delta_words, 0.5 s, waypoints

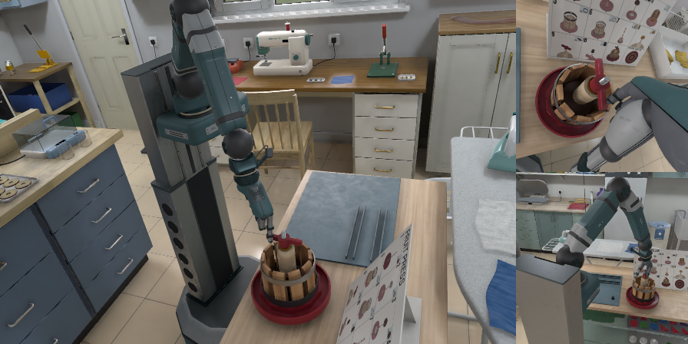R -84 675 829, -14 93 33, 37 36 -86, 73, tips 15 -12 123, 15 107 123, 7 43 74. Base. Camera 1699, -7 53 85, 99 14 0

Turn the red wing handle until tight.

R right 7 away 16 ccw 2 close 1t500500500i500501499m500500499 B500500500
